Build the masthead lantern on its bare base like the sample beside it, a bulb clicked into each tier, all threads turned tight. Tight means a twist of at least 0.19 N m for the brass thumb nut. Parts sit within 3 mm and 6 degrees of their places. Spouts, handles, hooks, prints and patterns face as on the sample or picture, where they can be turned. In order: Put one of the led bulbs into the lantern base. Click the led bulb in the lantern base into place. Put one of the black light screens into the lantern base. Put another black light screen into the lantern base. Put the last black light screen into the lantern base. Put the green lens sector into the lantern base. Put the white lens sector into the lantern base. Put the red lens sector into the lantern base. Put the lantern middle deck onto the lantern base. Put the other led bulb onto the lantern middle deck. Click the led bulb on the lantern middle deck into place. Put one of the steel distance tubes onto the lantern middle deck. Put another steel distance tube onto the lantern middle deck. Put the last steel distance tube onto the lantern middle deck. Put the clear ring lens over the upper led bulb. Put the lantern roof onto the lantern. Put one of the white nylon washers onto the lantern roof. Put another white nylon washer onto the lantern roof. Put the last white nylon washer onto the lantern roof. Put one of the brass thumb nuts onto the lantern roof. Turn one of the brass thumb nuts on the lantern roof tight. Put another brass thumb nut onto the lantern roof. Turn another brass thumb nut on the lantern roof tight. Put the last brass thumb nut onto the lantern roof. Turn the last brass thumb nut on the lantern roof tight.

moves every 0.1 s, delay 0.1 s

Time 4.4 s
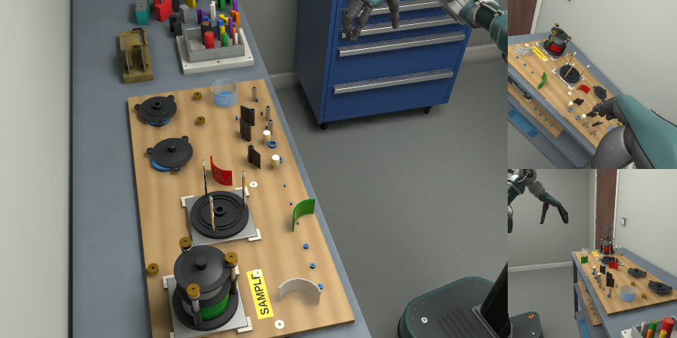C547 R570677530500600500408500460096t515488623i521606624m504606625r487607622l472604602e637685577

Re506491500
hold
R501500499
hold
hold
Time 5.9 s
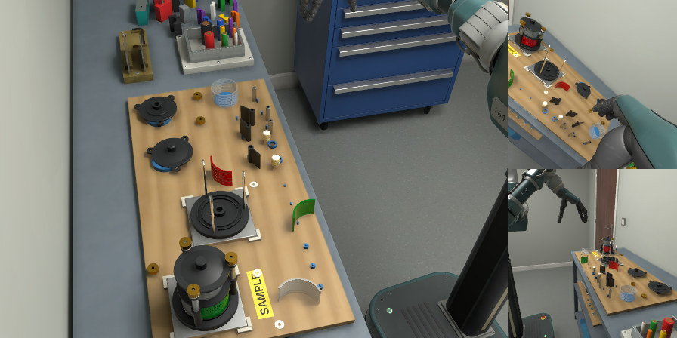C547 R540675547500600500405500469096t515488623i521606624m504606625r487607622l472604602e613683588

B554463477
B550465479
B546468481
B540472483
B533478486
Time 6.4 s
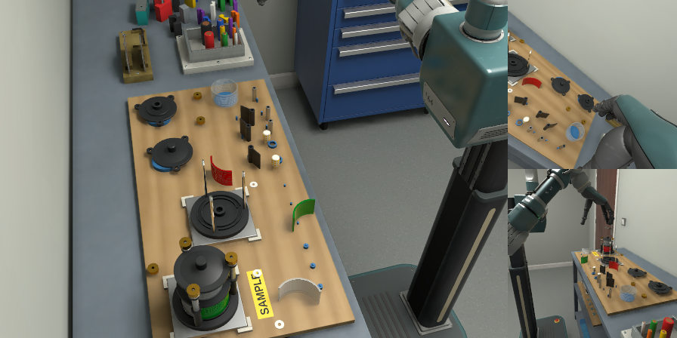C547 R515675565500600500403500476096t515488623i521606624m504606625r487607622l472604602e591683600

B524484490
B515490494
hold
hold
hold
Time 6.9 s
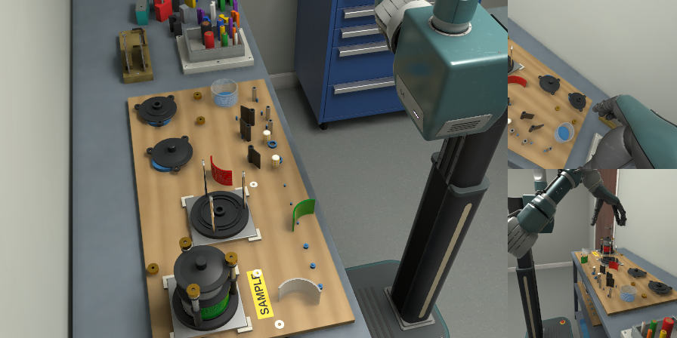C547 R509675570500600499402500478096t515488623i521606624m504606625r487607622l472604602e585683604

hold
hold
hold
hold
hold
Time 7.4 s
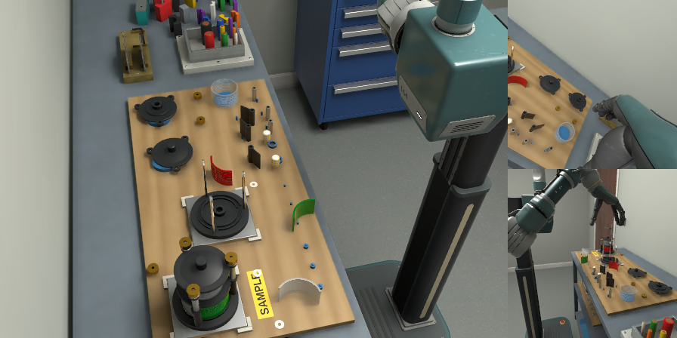C547 R509675570500600499402500478096t515488623i521606624m504606625r487607622l472604602e586683603

hold
hold
Ri501500500r500489501l500498501
Ri502500500m501500500r500458494l502476507
Rm502500500r502436467l506446496
Ri502500500m502500500r503448447l507438468
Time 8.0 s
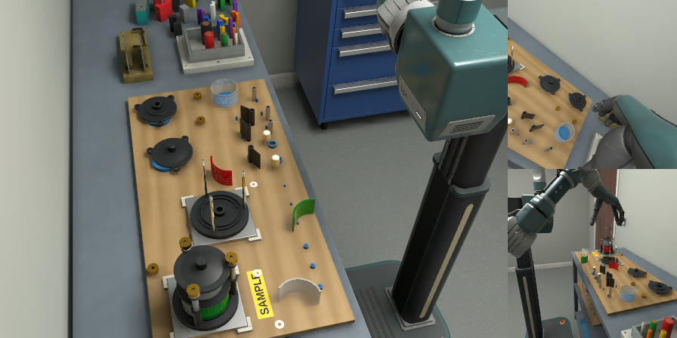C547 R509675570500600500402500478096t515488623i522605624m504606625r487579621l473591608e586683604

Rr502475453l504461454
Rr501496475l502487462
Rr500500493l500501484
Ri500498501r500500497l501500495
R501502498500499500500t500506501i500491501m500494500l501500497
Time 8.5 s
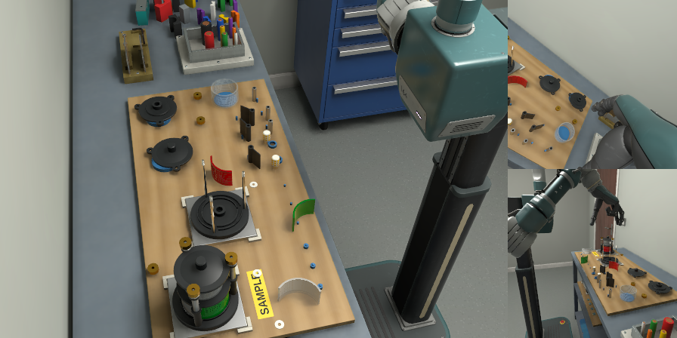C547 R509675570500600500402500478096t515488623i524605624m506606625r490540568l478539562e586683604

R501504496500496500500t500511501i500486501m500488500
R501509492500492501500t500512501i500488500m500488500l500500499
R500513489501488501500t500513500i500490499m500488500
R500517487501485501500t500513500i500489500m500488500
R501520485500483502500t500513500i500488500m500488500
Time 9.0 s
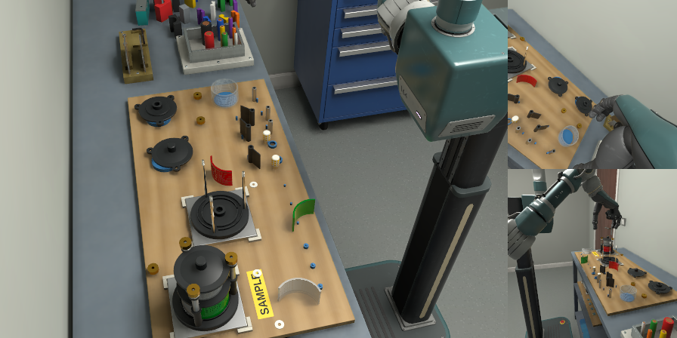C547 R509681566499600500408499462068t515505624i524586625m506589625r490540566l479539560e588685603

R501521484500482502500t500513500i500487500m500488500
R501521484501482502500t500511500i500490500m500488500
R501521485501482502500t500509500i500495500m500493500
R501521485500481501500t500502500i500497500m500495500e506503499
R500521485500481501500t500502500m500497500
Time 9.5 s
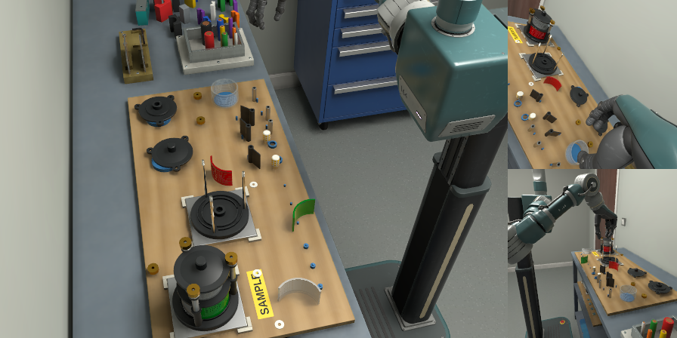C547 R509693558496600500426497433039t515520624i524573625m506575625r490540566l478539560e591689602

R500521484500482502500t500503499i500497499m500497499
R501520484500482502500t501517496i499491498m500491497r500501498l501501498
R501521485501482502500t500503500i500499500m500498500r500501500l501500500
R501521485501482502500t501511498i499495500m500494499r500501498l500500498
R501521485501482501500t499492502i500505501m500504502r500500501l500500501
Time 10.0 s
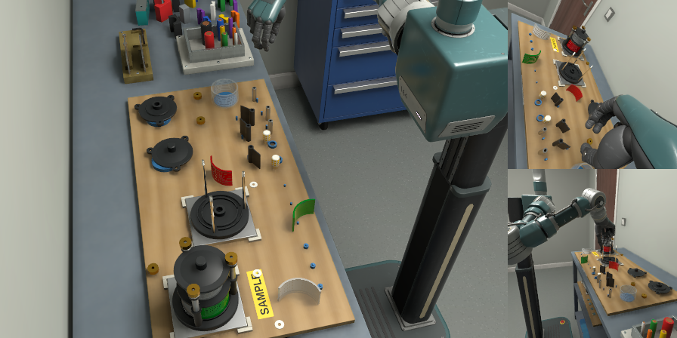C547 R509705551493600500452496412025t515528623i523568625m506568624r490540565l479539559e590689602

R500520485500482501500
R500521485500482502500e493493502
R501521485500482502500
R501521484501482501500
R501521484501482501500
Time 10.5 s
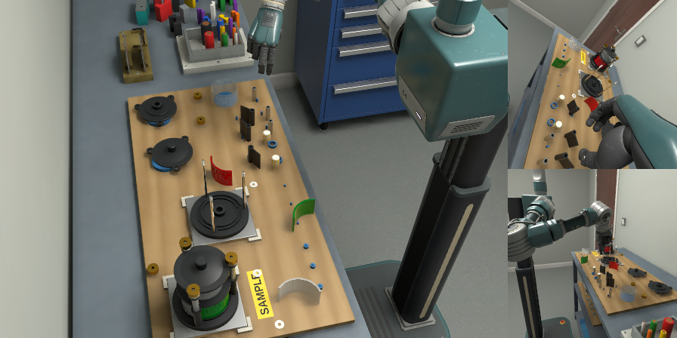C547 R509715544491600498481497402034t515522624i523572625m506571626r490540566l479539560e587687603

R501521485500482502500
R501521485500482502500
R500520484500482502500
R500521485501482502500
R501522485501482501500
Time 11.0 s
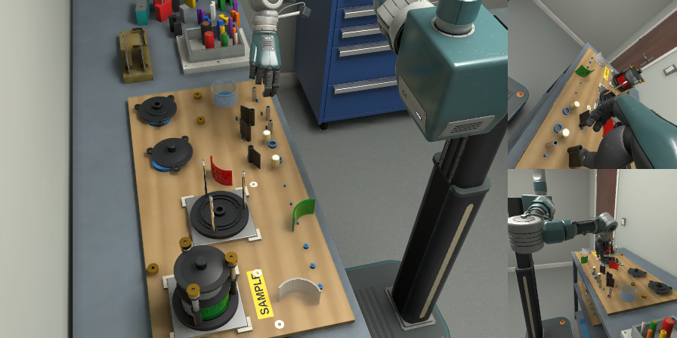C547 R509728535489599496518498402034t515522624i523572625m506571626r490540566l479539560e574677604

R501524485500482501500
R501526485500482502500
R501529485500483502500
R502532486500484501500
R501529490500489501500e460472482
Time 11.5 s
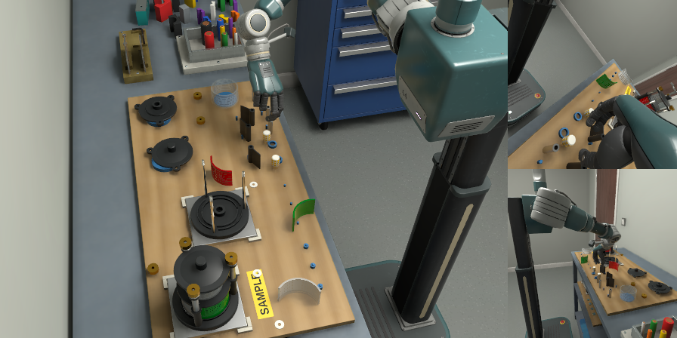C547 R509743528488599493549500413034t515522624i523572625m506571626r490540566l479539560e552657599

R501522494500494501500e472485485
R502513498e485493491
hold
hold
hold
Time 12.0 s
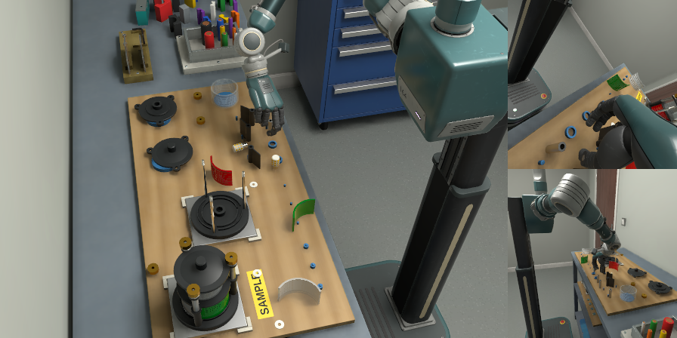C547 R509750527488599493553500415034t515522624i523572625m506571626r490540566l479539560e544653594

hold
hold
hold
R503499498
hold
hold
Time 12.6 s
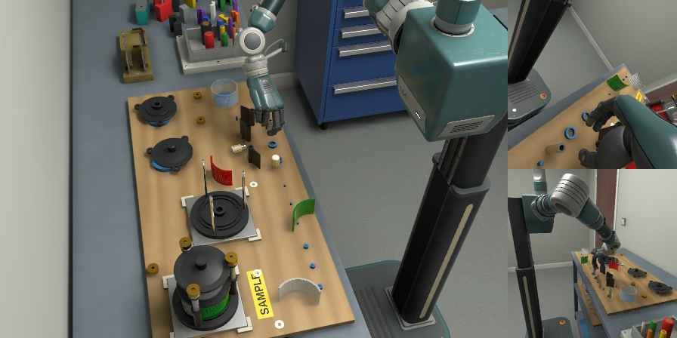C547 R509750526488599493553500415034t515522624i523572625m506571626r490540566l479539560e544653595

R501498499
R501492499
R501484499
R502472500
R502461500500499500500
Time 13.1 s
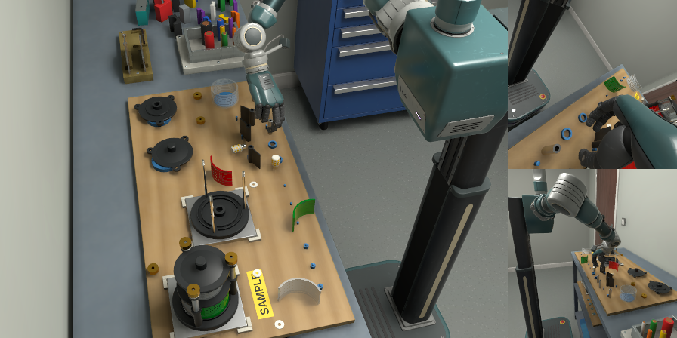C547 R509743526488599493553500415034t515522624i523572625m506571626r490540566l479539560e548653597

R502452499
R502449499
R501451499
R501456500
R501467499
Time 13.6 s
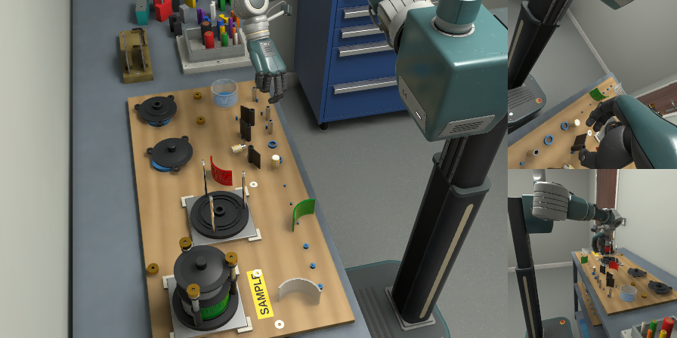C547 R509717526488599492554500416034t515522624i523572625m506571626r490540566l479539560e558658601

R501479499501500500500
R501489499
hold
hold
hold
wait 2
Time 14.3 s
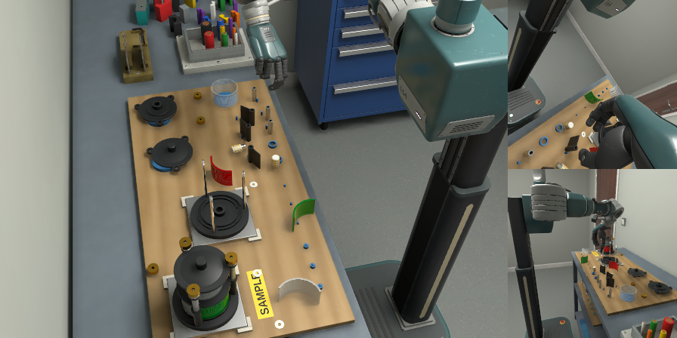C547 R509712526488599493554500416034t515522624i523572625m506571626r490540566l479539560e559658601

R501500498
hold
hold
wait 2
R501501499500501500500
R501503500501503500500
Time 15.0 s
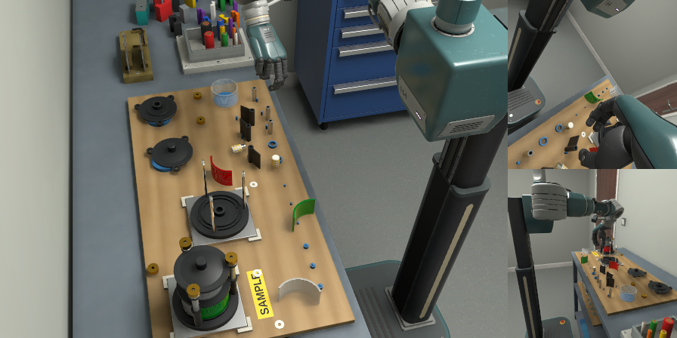C547 R509712526488599493553500415034t515522624i523572625m506571626r490540566l479539560e559658601

R501505500502504500500
R501507500503505500500
R500509500503507500500
R500511500503509500500
R500512499504510500500e503507501
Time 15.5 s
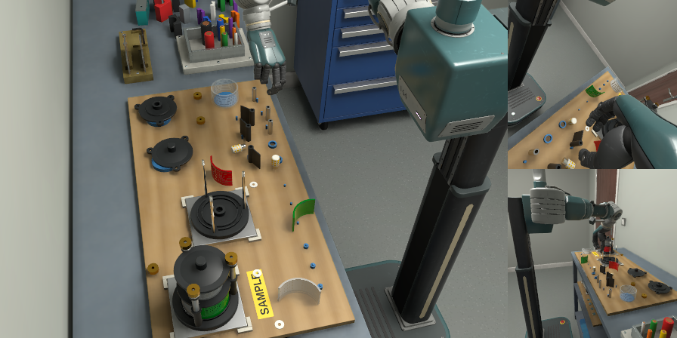C547 R509716527488599499543504410034t515522624i523572625m506571626r490540566l479539560e560662602

R500513497504511500500e502505501
R500514496503511500500
R500515494503512500500e504511501
R499514492502512501500
R499514490502512501500
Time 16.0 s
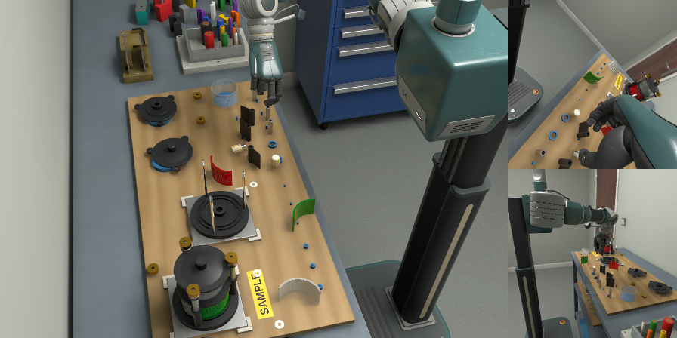C547 R508724525489599507523509403034t515522624i523572625m506571626r490540566l479539560e560663602

R500513488501511501500e492473496
R500512485500511501500
R499511483499511502500
R501511482499510502500
R500508482498508502500
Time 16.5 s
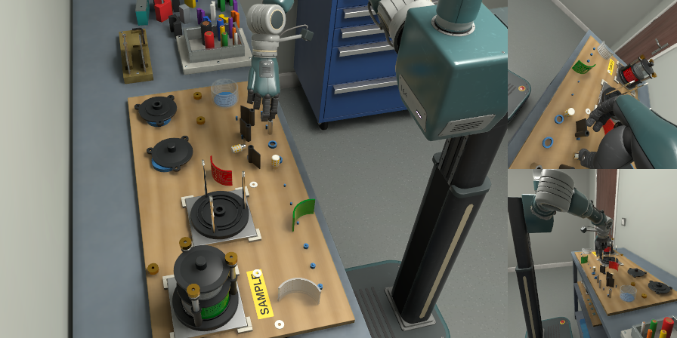C547 R508730519489599510505510401035t515522624i523572625m506571626r490540566l479539560e554650599

R501506481498507502500
R502506481497507502500
R503504481497506502500
R503503482497505502500
R503502483497504501500
